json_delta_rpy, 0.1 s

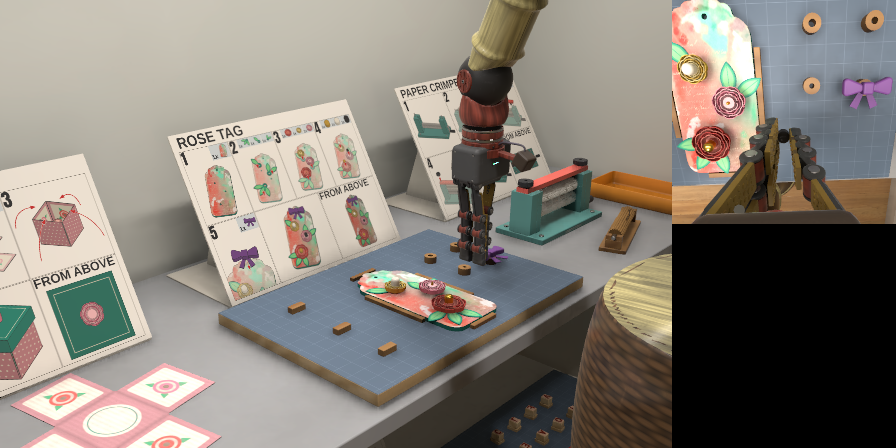R 502 -127 92, 0 -1 -100, 5 -100 1, 12. Camera -247 859 582, 70 -63 -34, -67 -74 -1

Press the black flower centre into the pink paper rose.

{"arm": {"position": {"x": 8.5, "y": 17.2, "z": -2.9}, "grip": 0.00}}
